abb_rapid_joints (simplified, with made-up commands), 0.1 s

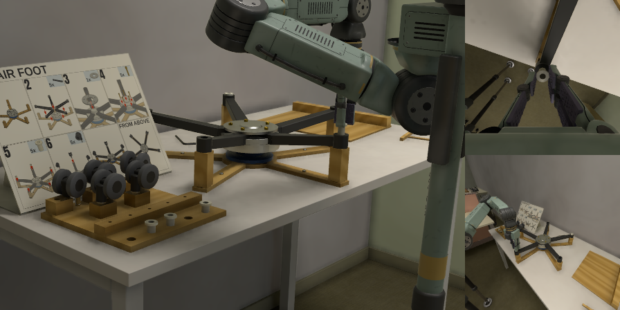R joints -41 110 71 134 63 89 -116, 490 -171 157, 0 -1 -100, 33 -94 1, 22. Torso joints 600. Base. Camera -387 1250 513, 62 -74 -26, -76 -65 3
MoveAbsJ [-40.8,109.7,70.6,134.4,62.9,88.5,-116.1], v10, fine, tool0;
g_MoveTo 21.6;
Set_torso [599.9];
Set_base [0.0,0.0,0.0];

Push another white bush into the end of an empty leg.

MoveAbsJ [-40.9,109.4,71.3,134.7,63.5,88.1,-116.2], v30, fine, tool0;
g_MoveTo 0.0;
Set_base [0.1,-0.1,0.0];
